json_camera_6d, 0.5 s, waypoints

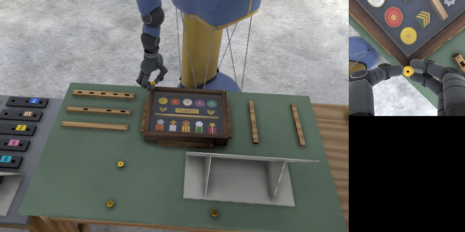R -99 -149 1427, -1 62 78, -75 51 -42, 13, tips 0 -19 158, 15 16 160, -15 17 160. Base. Camera 1094, 1 -63 -78
{"arm": {"position": [-0.099, -0.149, 1.427], "rotation": [0.660, 0.592, -0.463, -0.751, 0.512, -0.417], "gripper": 0.013, "thumb": [0.000, -0.019, 0.158], "index": [0.015, 0.016, 0.160], "middle": [-0.015, 0.017, 0.160]}, "base": [0.000, 0.000, 0.000]}

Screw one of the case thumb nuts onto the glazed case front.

{"arm": {"position": [-0.099, -0.144, 1.433], "rotation": [0.665, 0.588, -0.461, -0.747, 0.516, -0.420], "gripper": 0.000, "thumb": [0.000, -0.014, 0.156], "index": [0.015, 0.013, 0.158], "middle": [-0.015, 0.011, 0.157]}, "base": [0.000, 0.000, -0.001]}
